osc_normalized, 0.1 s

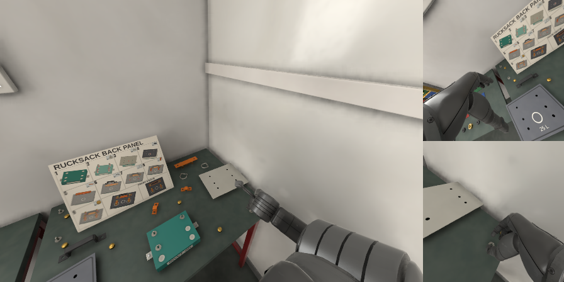R 276 -419 901, 29 8 -95, 25 -97 -1, 11, tips 15 28 125, 15 65 126, 7 44 74, -10 40 66, -22 40 59. L 412 327 1140, 0 0 -100, -100 0 0, 96, tips 15 12 123, 21 -106 124, 4 -106 125, -13 -107 122, -28 -104 102. Base. Head -35 33. Camera 61 -51 1496, 69 -48 -54, -57 -82 0

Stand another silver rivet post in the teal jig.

[-0.006, -0.015, -0.007, 0.000, 0.000, 0.000, 0.77, 0.000, 0.000, 0.000, 0.000, 0.000, 0.000, 0.000, 0.000, 0.000, 0.000, 0.000, 0.000, 0.000, 0.000, 0.000, 0.000, 0.000, 0.000, 0.000, 0.000, 0.000, -1.00, 0.000, 0.000, 0.000, 0.000, 0.000, 0.000, 0.000, 0.000, 0.000, 0.000, 0.000, 0.000, 0.000, 0.000, 0.000, 0.000, 0.000, 0.000, 0.000, 0.000]
